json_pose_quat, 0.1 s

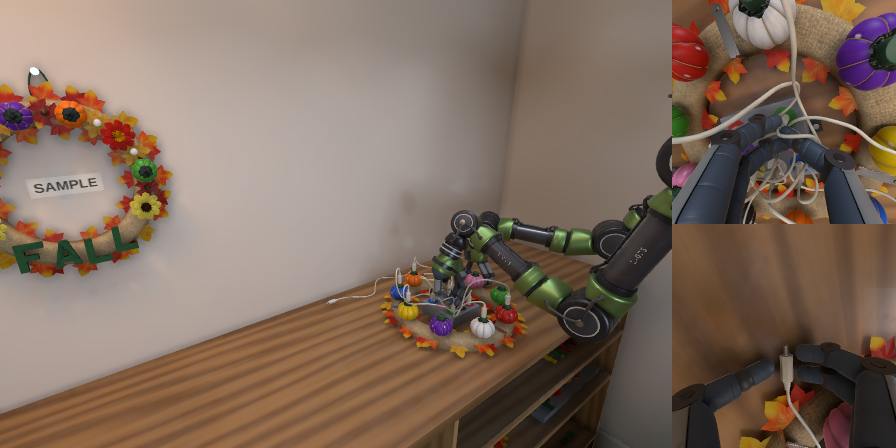R 614 35 3, -26 6 -96, -94 23 27, 20, tips 0 -18 127, 12 20 131, -12 19 131. L 518 305 79, -8 -15 -99, 37 91 -17, 0, tips 0 2 143, 12 -11 148, -12 2 144. Base. Camera -90 1071 630, 81 -50 -31, -53 -85 -3
{"right": {"position": [0.614, 0.035, 0.003], "rotation": [0.083, 0.613, -0.779, -0.107], "gripper": 0.020, "thumb": [0.000, -0.018, 0.127], "index": [0.012, 0.020, 0.131], "middle": [-0.012, 0.019, 0.131]}, "left": {"position": [0.518, 0.305, 0.079], "rotation": [0.028, -0.192, -0.978, 0.080], "gripper": 0.000, "thumb": [0.000, 0.002, 0.143], "index": [0.012, -0.011, 0.148], "middle": [-0.012, 0.002, 0.144]}, "base": [0.000, 0.000, 0.000]}

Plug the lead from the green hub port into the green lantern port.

{"right": {"position": [0.612, 0.035, 0.000], "rotation": [0.085, 0.613, -0.778, -0.109], "gripper": 0.029, "thumb": [0.000, -0.026, 0.133]}, "left": {"position": [0.518, 0.304, 0.080], "rotation": [0.027, -0.192, -0.978, 0.080], "thumb": [0.000, -0.020, 0.129], "index": [0.012, 0.015, 0.135], "middle": [-0.012, 0.015, 0.136]}}
